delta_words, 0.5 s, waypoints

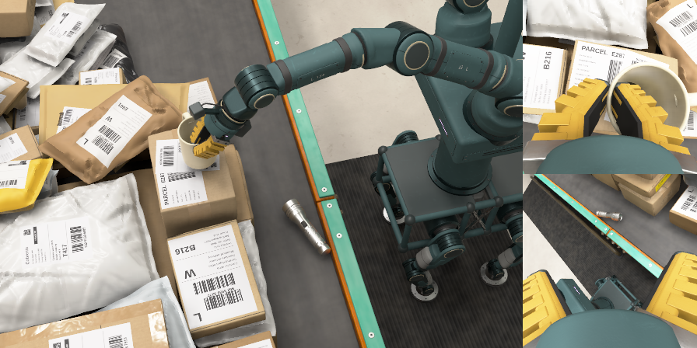R 82 1190 1402, -12 67 -73, -85 31 43, 87. L -168 1292 959, -63 76 -16, -24 0 97, 2. Camera 1679, -3 82 56, 100 3 0

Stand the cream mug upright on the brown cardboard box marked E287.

R right 0 L right 1 down 23 near 1 tipaway 0 close 2
